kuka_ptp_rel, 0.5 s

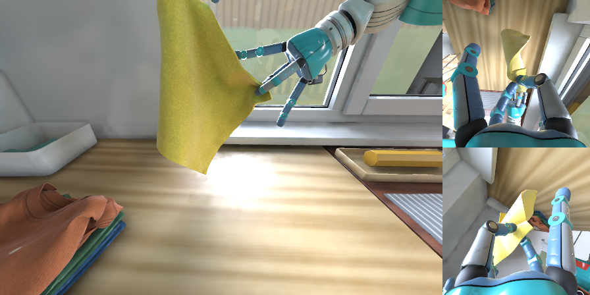R joints 69 54 -61 98 112 -49 -122, 497 -75 213, 7 77 -64, -98 16 9, 0, tips 0 -8 119, 81 0 120, 0 6 119, -81 0 120. L joints 132 35 -113 74 -38 78 97, 486 62 363, -1 -5 -100, 67 74 -5, 1, tips 0 8 120, 75 0 122, 0 -6 119, -75 0 121. Torso joints 398. Base. Head 0 30. Camera 168 0 274, 87 0 -50, 0 -100 0

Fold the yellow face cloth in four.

R: PTP_REL {A1 8.85, A2 0.77, A3 -3.42, A4 -3.94, A5 0.30, A6 -13.25, A7 -0.15}
R: GRIP(0.0)
L: PTP_REL {A1 -2.69, A2 0.06, A3 0.17, A4 -0.22, A5 -1.08, A6 -2.59, A7 -2.51}
L: GRIP(0.0)
SET_torso({t1 1.3})
